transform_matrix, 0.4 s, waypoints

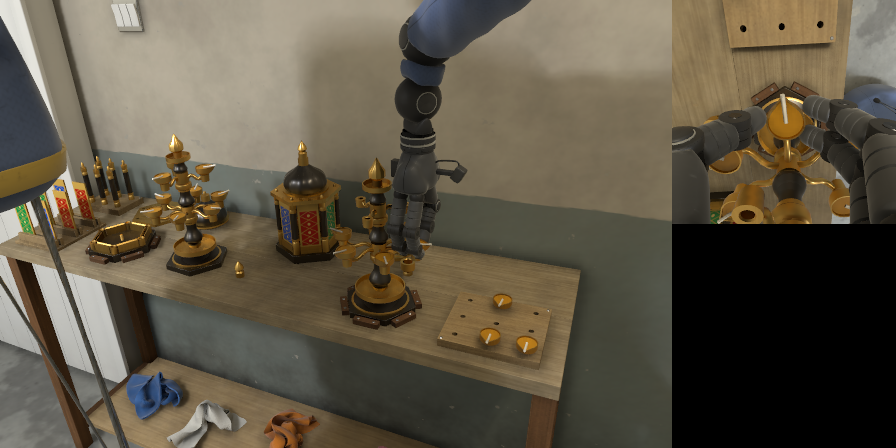R 686 -288 160, -1 -1 -100, -99 -17 1, 32, tips 0 -28 176, 15 26 178, -15 26 178. Camera -69 -799 643, 65 62 -44, 67 -74 -6
matrix: 0.166 -0.986 -0.007 0.686 -0.986 -0.166 -0.011 -0.288 0.010 0.009 -1.000 0.160; gripper: 0.032; thumb: 0.000 -0.028 0.176; index: 0.015 0.026 0.178; middle: -0.015 0.026 0.178

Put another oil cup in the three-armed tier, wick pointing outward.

matrix: 0.166 -0.986 -0.007 0.685 -0.986 -0.166 -0.011 -0.287 0.010 0.009 -1.000 0.161; gripper: 0.037; thumb: 0.000 -0.031 0.176; index: 0.015 0.028 0.178; middle: -0.015 0.029 0.178
